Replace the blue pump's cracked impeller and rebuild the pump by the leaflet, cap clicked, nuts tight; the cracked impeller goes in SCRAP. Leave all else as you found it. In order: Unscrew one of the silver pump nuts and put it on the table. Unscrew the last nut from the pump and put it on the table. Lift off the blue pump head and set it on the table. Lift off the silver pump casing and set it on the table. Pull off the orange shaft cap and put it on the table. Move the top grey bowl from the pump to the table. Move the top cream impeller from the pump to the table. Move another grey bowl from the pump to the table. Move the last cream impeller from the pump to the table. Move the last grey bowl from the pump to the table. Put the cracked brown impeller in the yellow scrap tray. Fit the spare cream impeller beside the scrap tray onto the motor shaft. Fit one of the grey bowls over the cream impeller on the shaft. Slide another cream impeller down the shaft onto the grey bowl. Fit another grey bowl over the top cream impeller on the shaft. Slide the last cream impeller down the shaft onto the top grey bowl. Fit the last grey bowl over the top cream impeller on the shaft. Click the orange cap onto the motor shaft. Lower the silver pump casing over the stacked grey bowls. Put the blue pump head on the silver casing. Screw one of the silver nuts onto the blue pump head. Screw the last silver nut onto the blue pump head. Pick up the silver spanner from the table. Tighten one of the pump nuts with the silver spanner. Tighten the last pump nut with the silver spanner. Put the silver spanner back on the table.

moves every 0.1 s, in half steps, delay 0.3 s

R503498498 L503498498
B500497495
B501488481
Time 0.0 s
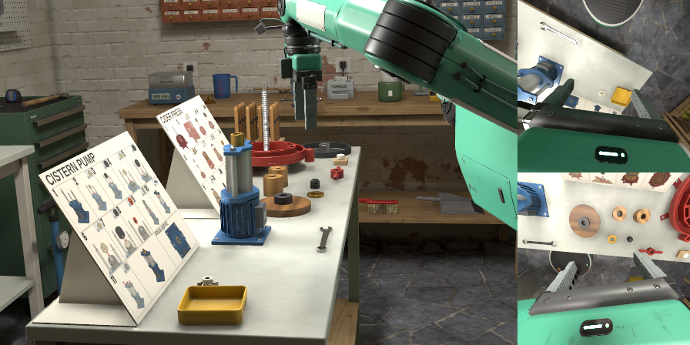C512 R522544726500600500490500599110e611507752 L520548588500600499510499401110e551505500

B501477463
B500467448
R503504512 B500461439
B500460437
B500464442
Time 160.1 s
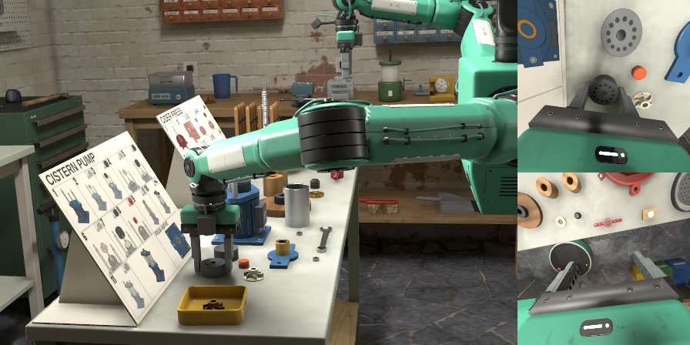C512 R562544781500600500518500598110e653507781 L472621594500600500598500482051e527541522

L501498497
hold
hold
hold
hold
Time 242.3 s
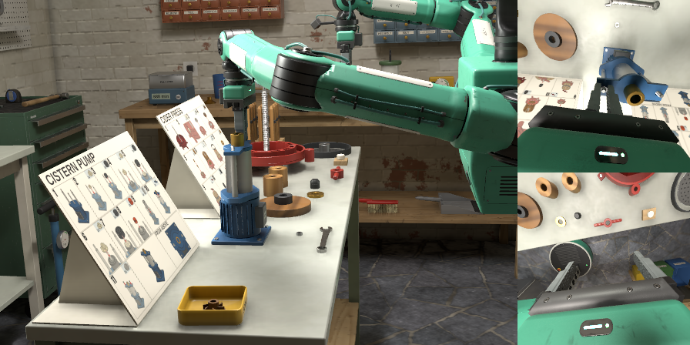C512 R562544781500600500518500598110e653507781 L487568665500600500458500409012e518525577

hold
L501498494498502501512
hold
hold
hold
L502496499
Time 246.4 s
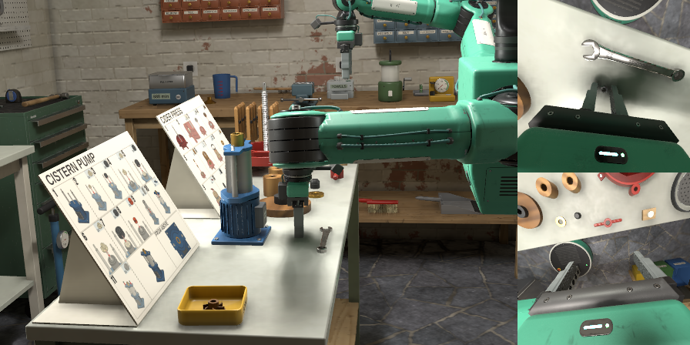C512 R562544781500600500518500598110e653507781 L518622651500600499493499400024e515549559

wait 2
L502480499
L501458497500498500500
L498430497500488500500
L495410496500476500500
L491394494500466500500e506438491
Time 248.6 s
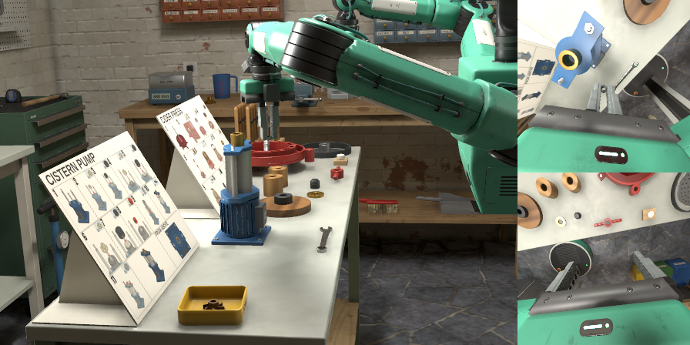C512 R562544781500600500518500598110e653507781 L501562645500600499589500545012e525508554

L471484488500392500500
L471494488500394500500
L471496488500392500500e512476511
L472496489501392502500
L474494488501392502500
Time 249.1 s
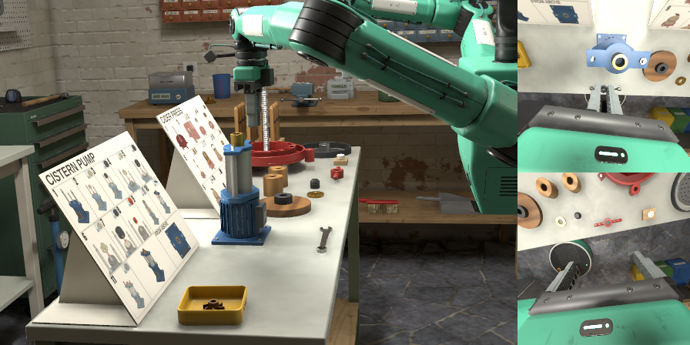C512 R562544781500600500518500598110e653507781 L493556642500600500512500599012e528502555

L473498486500394500500
L474506488500400500500
L476516489500414500500
L486526492500446500500
L495530496500478500500
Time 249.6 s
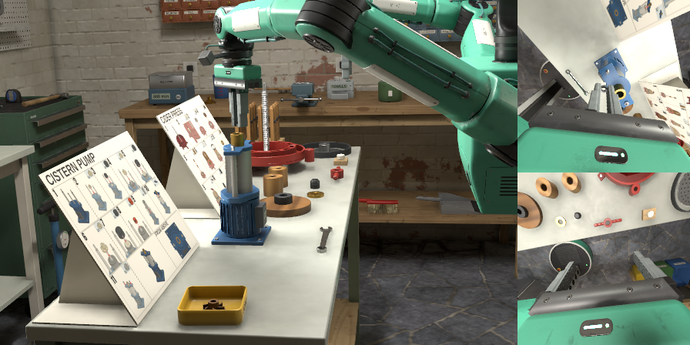C512 R562544781500600500518500598110e653507781 L485556639500600500424500566012e531496557

L501520497
L502506496
hold
hold
L501510497
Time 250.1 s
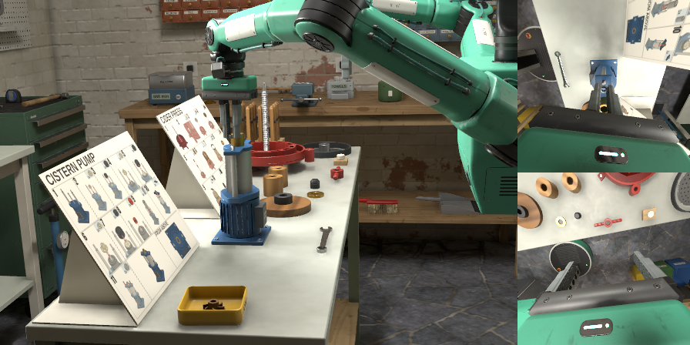C512 R562544781500600500518500598110e653507781 L482562638500600499407500537012e530497558

L501520497
L502520496
L503514498
L503512498
L502512499e499502506
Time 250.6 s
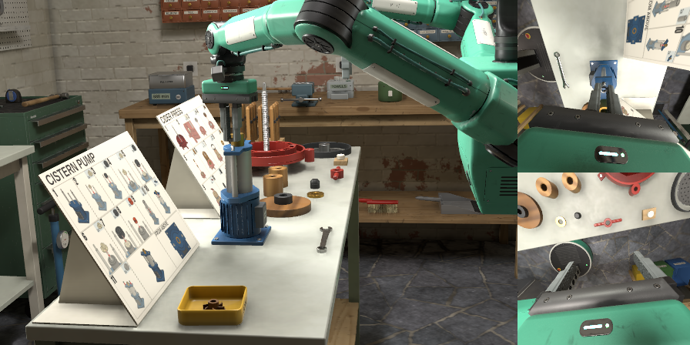C512 R562544781500600500518500598110e653507781 L482565638500600499407500537012e530498558

L501506497
hold
hold
L501502497500546500500
L501502497500596500500
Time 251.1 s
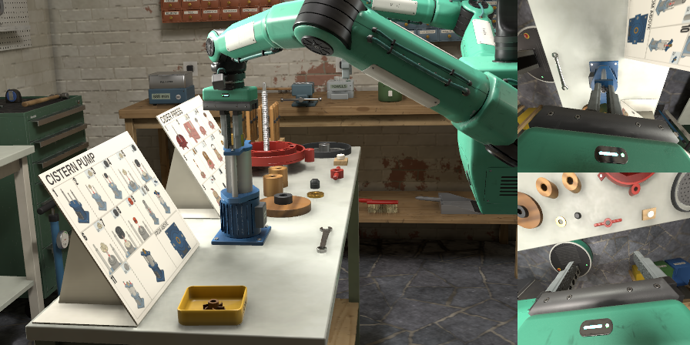C512 R562544781500600500518500598110e653507781 L482567638500600500407500537012e530498558

L501502497500618500500
L501502497500620500500
L501502497502620499500e486530492
L501502497502620499500
L500502496500622500500
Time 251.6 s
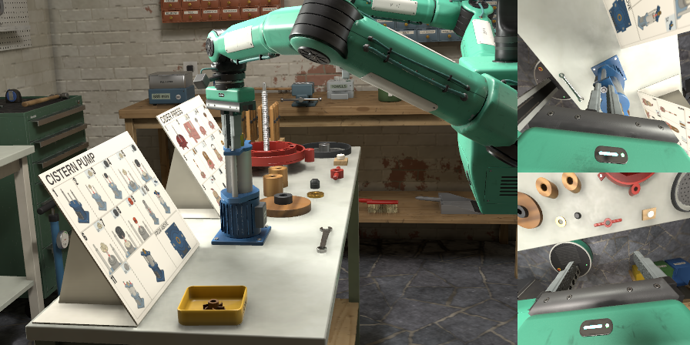C512 R562544781500600500518500598110e653507781 L482567638500600499449501586012e526504556

L500502496500620500500
L500502496500620500500
L500502496500620500500e492524498
L500502496500620500500
L500502496500620500500
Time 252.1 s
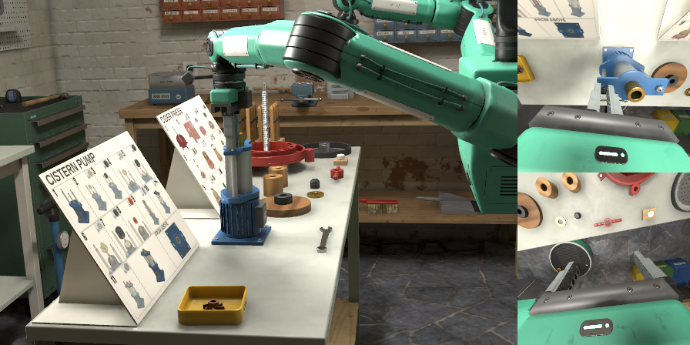C512 R562544781500600500518500598110e653507781 L483567638500600499552501585012e523511554

L500502496500620500500
L500502496500620500500
L499502494500622500500e493520500
L499502494500620500500
L499502494500620500500
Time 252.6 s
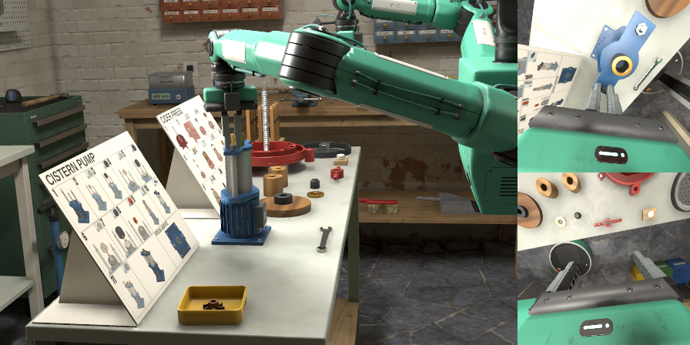C512 R562544781500600500518500598110e653507781 L483567638499600499600500493012e521517553

L499502494500620500500
L499502494500620500500e493516504
L499502494498620501500
L499502494498620501500
L499502494498620501500
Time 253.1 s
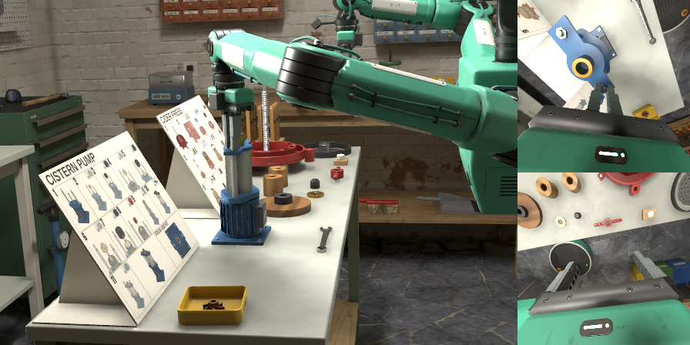C512 R562544781500600500518500598110e653507781 L483567638499600500540500408012e520522552

L499502494498620501500
L499502494500612500511
L499502494500572500500
hold
L503496498498506501500
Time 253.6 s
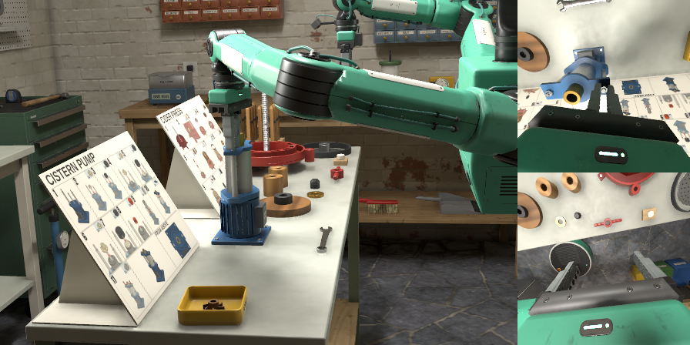C512 R562544781500600500518500598110e653507781 L483567638499600500438500421013e519527552

L504496500498492501500e501492506
L503496498500452500500e501488506
L502496496500408500500
L501496497500384500500
L501498497500380500500
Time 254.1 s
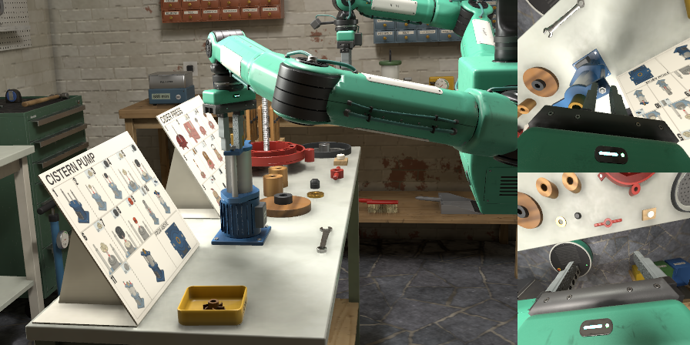C512 R562544781500600500518500598110e653507781 L482568638499600499426499433023e519526552

L502498499501380502500e506482501
L503496498501380502500
L503496498502380499500
L502498496502380499500
L501500497500380500500e505484504
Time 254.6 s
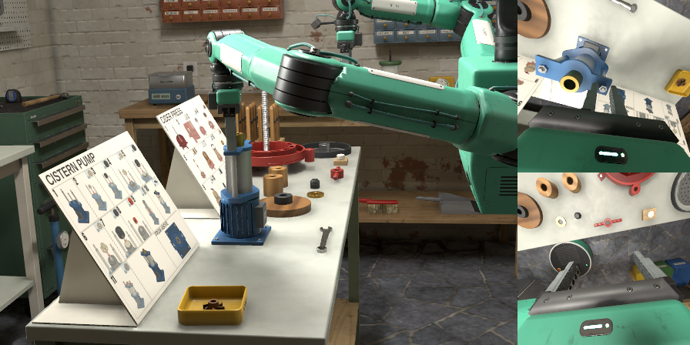C512 R562544781500600500518500598110e653507781 L482567638499600499521499402023e520521552

L501498497500380500500
L502498499501380502500
L503498498501380502500e508478505
L503498498500382500500
L502496496500380500500
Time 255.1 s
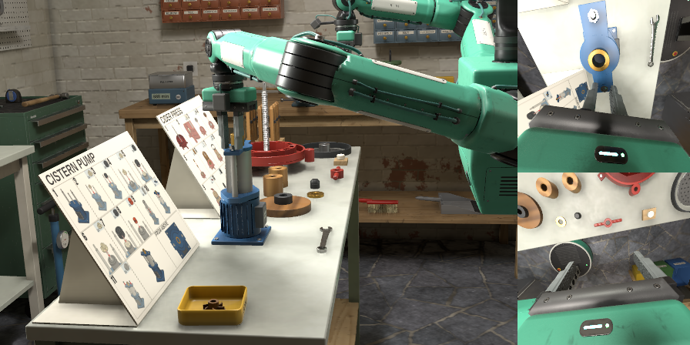C512 R562544781500600500518500598110e653507781 L482567638500600499597500474023e521517553

L501498497500380500500
L502498499501380502500e509476506
L502500499501382502500
L503498498500380500500
L502498496500380500500e510474513
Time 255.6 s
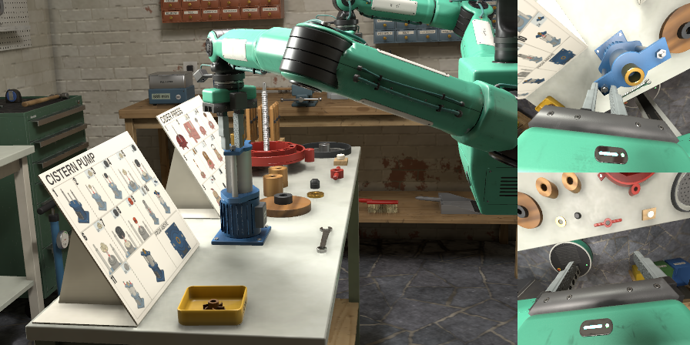C512 R562544781500600500518500598110e653507781 L482567638500600499568501573023e524511554

L501498497500382500500
L502498499500380500500
L502498499501380502500
L503498498501380502500e514470515
L502498496500388500477
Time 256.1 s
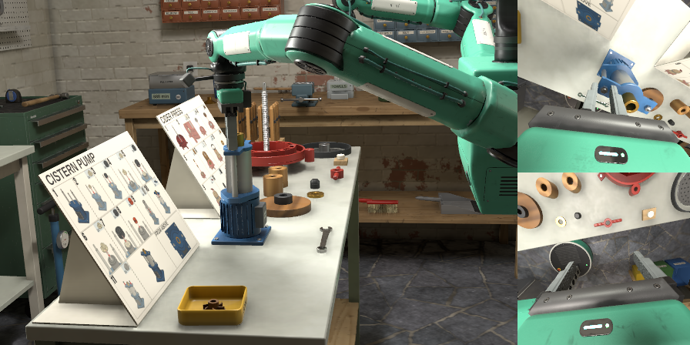C512 R562544781500600500518500598110e653507781 L482567638500600499467501594023e527504556

L502498496500430500500
L501498497500474500500
hold
L502498499500508500500
L501498497500550500500
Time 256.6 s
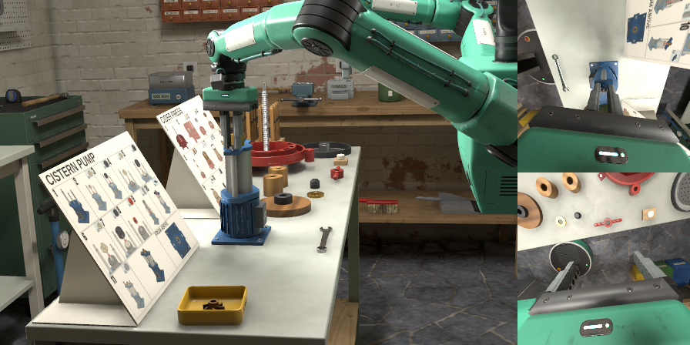C512 R562544781500600500518500598110e653507781 L482567638499600499407500536013e529499558

L501498497502592499500
L501498497502616499500
L501498497500620500500e487528494
L501498497501618502500
L501498497501620502500
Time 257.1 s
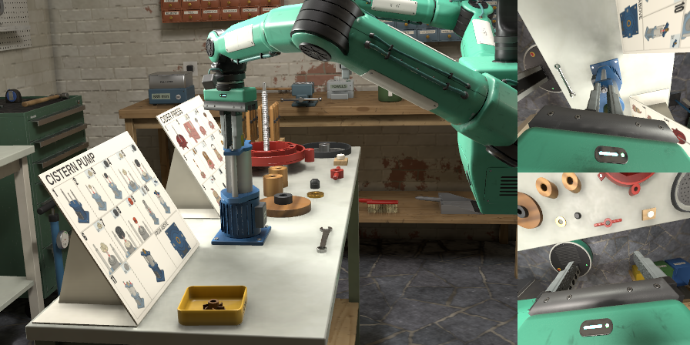C512 R562544781500600500518500598110e653507781 L482567638500600499431501573013e527503556

L501498497500620500500
L501498497500620500500
L500498496500620500500e491524496
L500498496500618500500
L501498494500620500500
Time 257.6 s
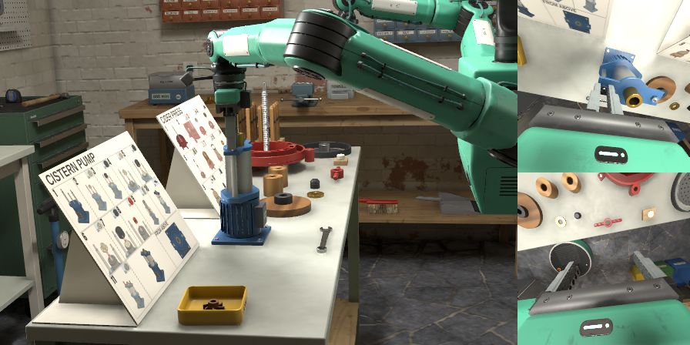C512 R562544781500600500518500598110e653507781 L482567638500600499533501595013e524511554

L500498496502620499500
L500498496500620500500e493520500
L500498496500618500500
L499498494500618500500
L500498496500620500500
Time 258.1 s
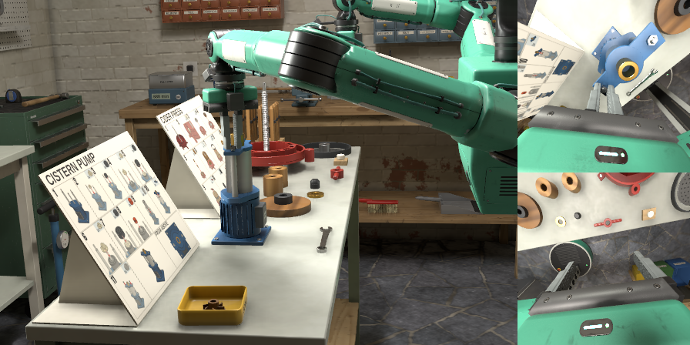C512 R562544781500600500518500598110e653507781 L483567638500600499599500514013e522516553

L500498496501620502500e494518501
L500498496500620500500
L500498496500620500500
L501498494500620500500e497512502
L501498494500618500500
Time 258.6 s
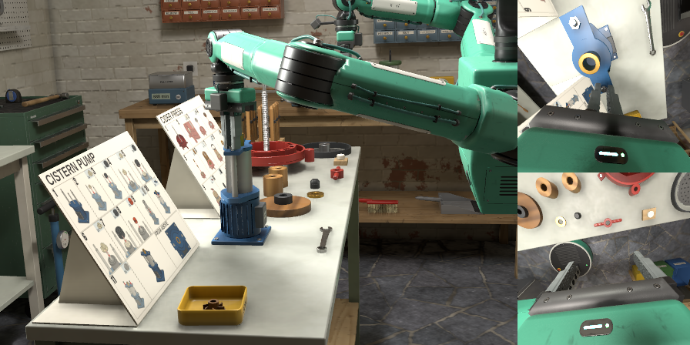C512 R562544781500600500518500598110e653507781 L482568638500600500559500419012e520521552

L501498494500618500500
L501498494500618500500
L500498493500612500500
L500498493498572501500
L500498493498526501500
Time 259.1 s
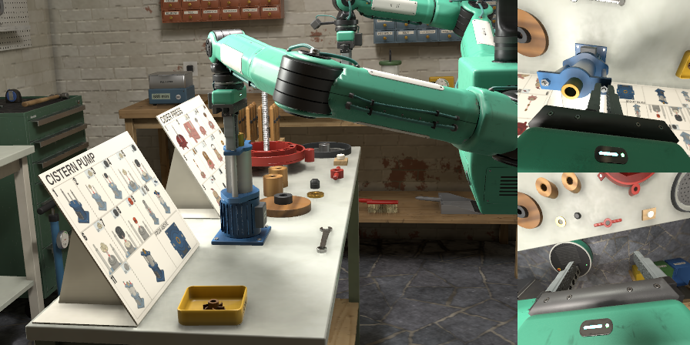C512 R562544781500600500518500598110e654507781 L482568638500600500456500410012e519526552

hold
hold
L500498493498500501511
hold
hold
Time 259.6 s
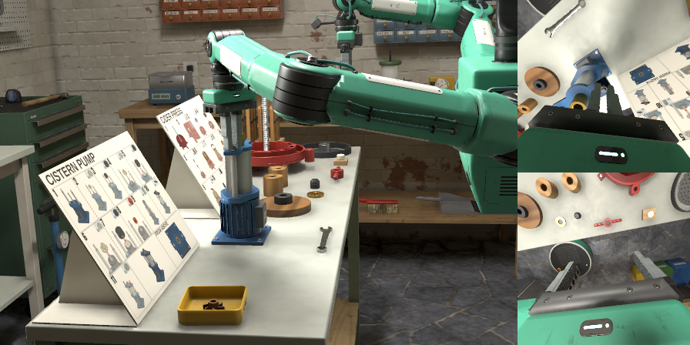C512 R562544781500600500518500598110e653507781 L483568638500600500422500437012e519527553

hold
hold
hold
L502498499500490500500
L502498499500450500500
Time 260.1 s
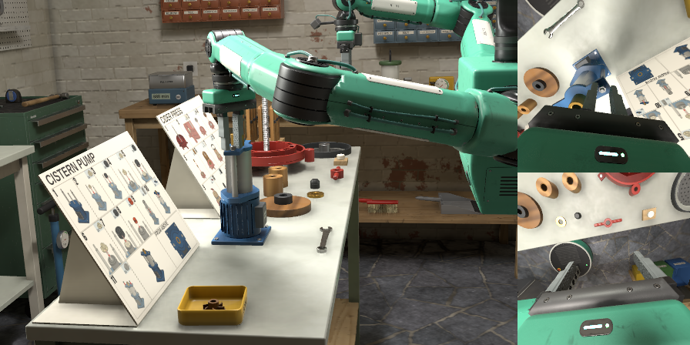C512 R562544781500600500518500598110e653507781 L482568637500600499422500437023e519527552

L503500498501408502500e503488501
L503500498501386502500
L502498496500380500500
L502498496502380499500e504484502
L502498499500380500500
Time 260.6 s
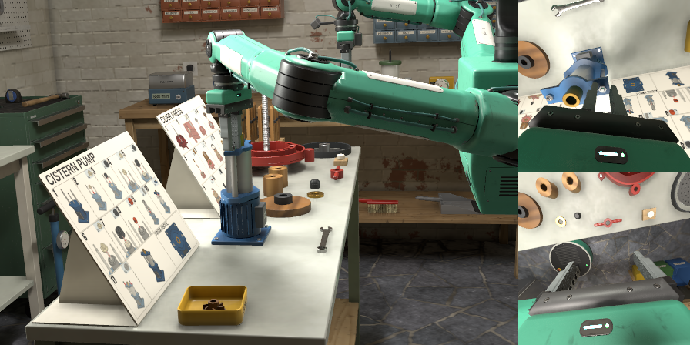C512 R562544781500600500518500598110e653507781 L482568638499600499467499406023e519525552

L502498499500380500500
L502498499501380502500
L502496496501380502500e506482501
L502498496503380501500
L503498498502380499500e506478506
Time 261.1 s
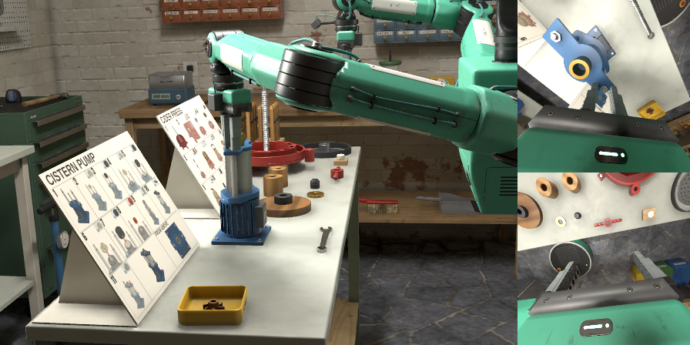C512 R562544781500600500518500598110e653507781 L482568638500600499569500427023e520521553

L502498499500380500500
L502498499500380500500
L502498499500382500500
L502498496500380500500
L502498496501380502500e510474508
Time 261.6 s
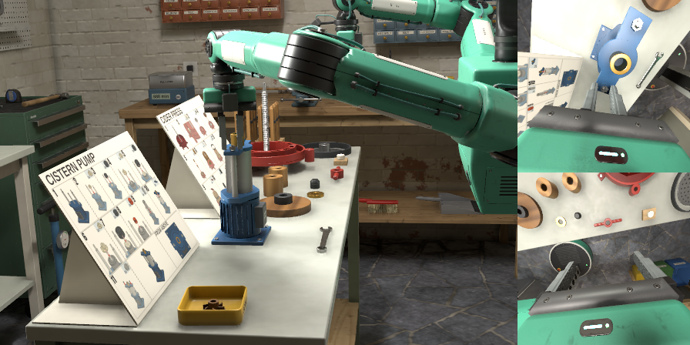C512 R562544781500600500518500598110e653507781 L482568638500600499596500527023e522515553

L503498498501380502500
L502496499500380500500
L502498499500380500500
L501498497500380500500e510474513
L502498496500382500500
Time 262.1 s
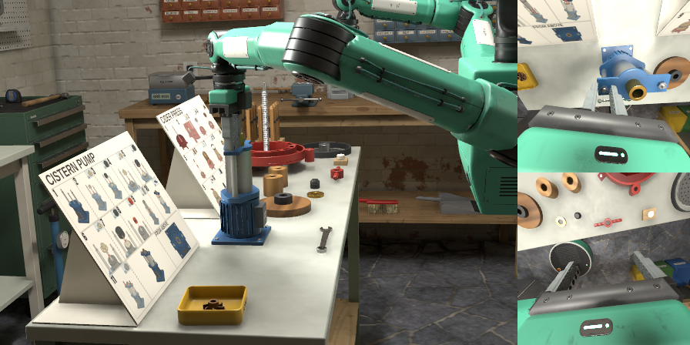C512 R562544781500600500518500598110e653507781 L482568638500600499520501598023e525509554

L503498498500382500500
L503498498500382500500
L502498499501388502477e514472515
L502498499500428500500
hold
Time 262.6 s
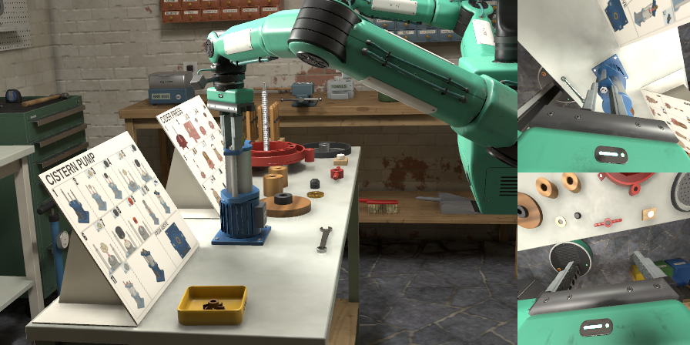C512 R562544781500600500518500598110e653507781 L482568638500600499422500563023e528502556

hold
hold
hold
L502498496
hold
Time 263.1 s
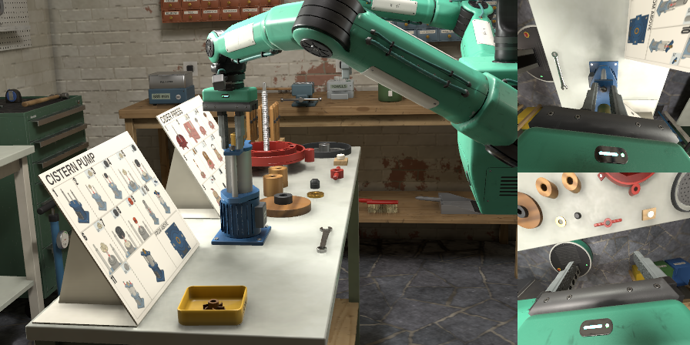C512 R562544781500600500518500598110e653507781 L482568638500600499407500536015e529499558

L501498497501508502500
L501498497501548502500
L501498497500592500500
L501498497500614500500
L500498496500618500500
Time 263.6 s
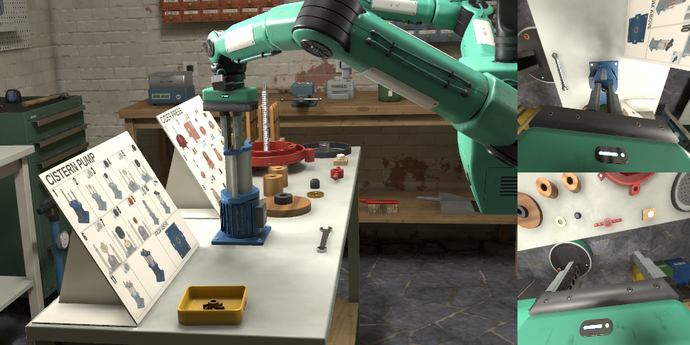C512 R562544781500600500518500598110e653507781 L482568638500600499412500548012e528500557

L500498496500620500500e488526496
L500498496501620502500
L500498496501618502500
L500498496500620500500
L500498496500620500500
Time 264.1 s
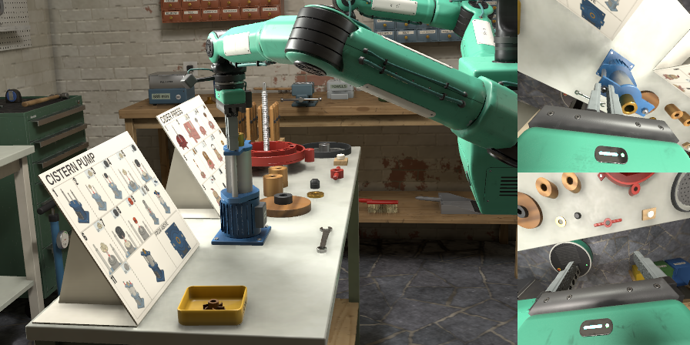C512 R562544781500600500518500598110e653507781 L483568638500600499500501600012e525508554

L500498496500620500500e491522501
L500498496500618500500
L500498496500618500500
L500498496500620500500
L500498496500620500500e493520500
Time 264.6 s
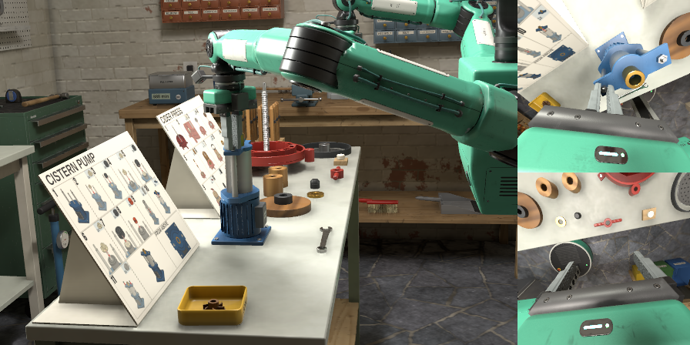C512 R562544781500600500518500598110e653507781 L483568638500600499589500546012e523514553

L500498496500620500500
L500498496500620500500
L500498496500618500500
L500498496500620500500e495516503
L500498496500618500500
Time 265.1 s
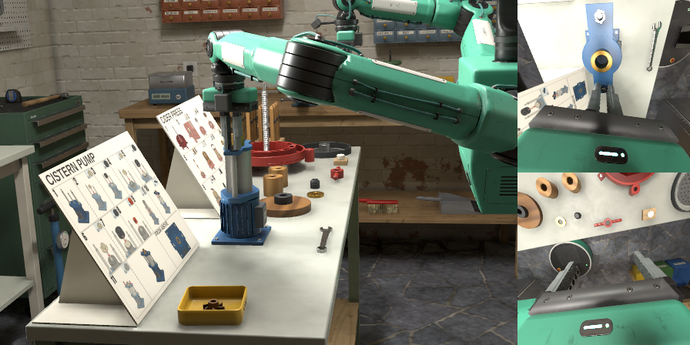C512 R562544781500600500518500598110e653507781 L483568638500600499582500442012e521520553

L499498494500620500500
L499498494500620500500
L499498494500620500500e497514502
L499498494501620502500
L499498494501610502511
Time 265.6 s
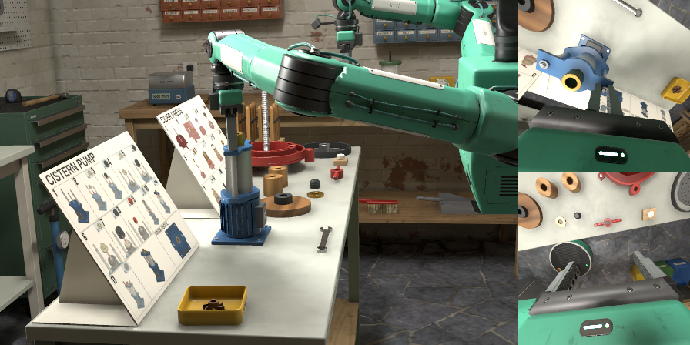C512 R562544781500600500518500598110e653507781 L483568638500600500487500401012e519525552

L499498494498570501500
L499498494498528501500
hold
L504498500500492500500
L504498500500450500500
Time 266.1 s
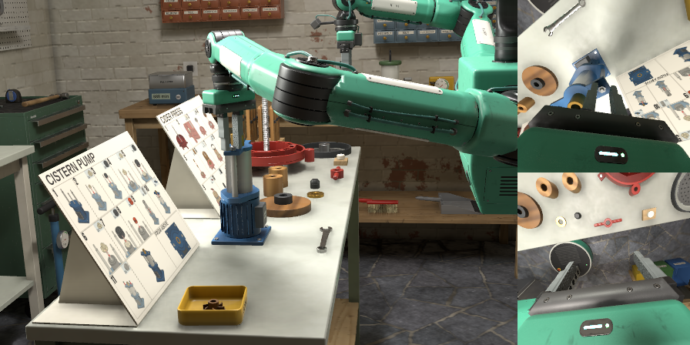C512 R561544781500600500518500598110e653507781 L482568637500600499422499437023e519527552

L503498498500406500500e504486500
L502498496501384502500
L501498497501382502500
L502498499502380499500
L502498499502380499500e505482504
